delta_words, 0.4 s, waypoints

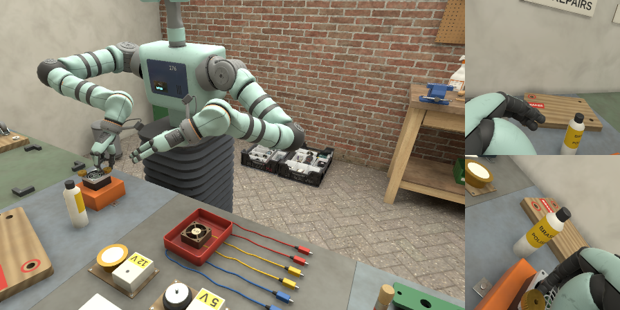R -379 443 755, 1 100 1, -51 1 -86, 9, tips 10 24 104, 13 54 105, 5 38 53. L -214 325 652, -71 58 40, 49 0 87, 73, tips 13 4 105, 18 -82 106, 4 -82 105. Base. Camera 544, 1 45 89, 100 -3 0

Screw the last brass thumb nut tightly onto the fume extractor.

R right 1 near 2 cw 24 tipleft 1 close 9t501500500i500501500m500500500 L right 1 down 1 near 1t500500500i500499500m500500500 B500500500
